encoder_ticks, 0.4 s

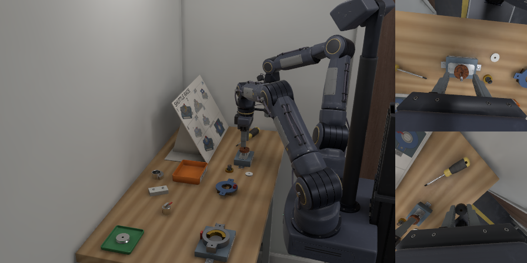R joints 67 6 39 98 -23 69 -164, 346 -455 999, 0 0 -100, -61 -80 0, 26. L joints -55 67 -3 54 -9 76 61, 404 -246 944, -1 1 -100, -8 100 1, 56. Torso joints 483. Base. Camera -4 1431 1737, 32 -86 -40, -94 -34 0
2809,2118,2493,3168,1783,2828,183,26,1422,2810,2010,2659,1947,2915,2743,56,483,0,0,2048

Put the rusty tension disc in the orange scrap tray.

2809,2118,2493,3168,1783,2828,182,17,1427,2829,2007,2693,1945,2859,2746,56,483,0,0,2048
